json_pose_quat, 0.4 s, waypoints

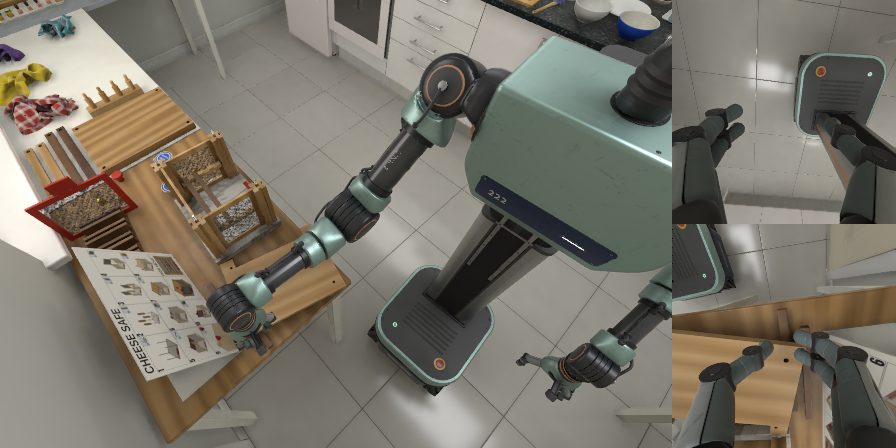R 580 -325 877, -1 -1 -100, 99 -15 -1, 22, tips 0 -20 146, 12 19 147, -12 19 147. L 112 290 711, 0 0 -100, 0 -100 0, 90, tips 0 54 145, 12 -53 147, -12 -53 147. Base. Camera 566 -41 1734, -36 -36 -86, -69 72 -2
{"right": {"position": [0.580, -0.325, 0.877], "rotation": [0.002, -0.758, -0.652, 0.006], "gripper": 0.022, "thumb": [0.000, -0.020, 0.146], "index": [0.012, 0.019, 0.147], "middle": [-0.012, 0.019, 0.147]}, "left": {"position": [0.112, 0.290, 0.711], "rotation": [0.001, -1.000, -0.001, 0.000], "gripper": 0.090, "thumb": [0.000, 0.054, 0.145], "index": [0.012, -0.053, 0.147], "middle": [-0.012, -0.053, 0.147]}, "base": [0.000, 0.000, 0.000]}

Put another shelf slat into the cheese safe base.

{"right": {"position": [0.578, -0.309, 0.856], "rotation": [0.008, -0.731, -0.682, 0.005], "middle": [-0.012, 0.018, 0.147]}, "left": {"position": [0.112, 0.289, 0.711], "thumb": [0.000, 0.054, 0.146]}}
